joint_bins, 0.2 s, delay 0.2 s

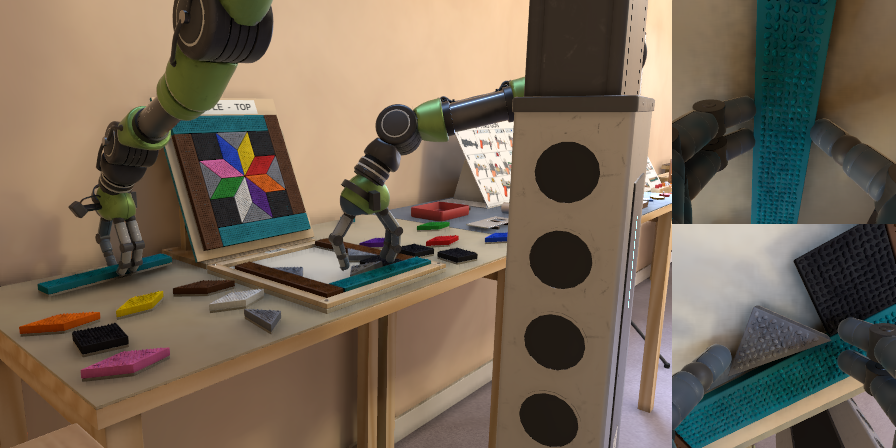R joints -20 -35 112 21 -47 131, 261 -146 38, 4 -14 -99, -57 -82 9, 70, tips 0 -44 146, 12 43 147, -12 43 147. L joints -15 32 34 -10 -27 -166, 666 74 19, 0 0 -100, 99 -14 0, 34, tips 0 26 145, 12 -26 146, -12 -26 146. Torso joints 816. Base. Camera -226 751 303, 51 -84 -20, -85 -52 0

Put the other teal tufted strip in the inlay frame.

168 139 127 151 98 82 141 128 128 128 128 128 128 128 128 128 126 101 176 131 108 124 40 128 128 128 128 128 128 128 128 128 128 128 128 128
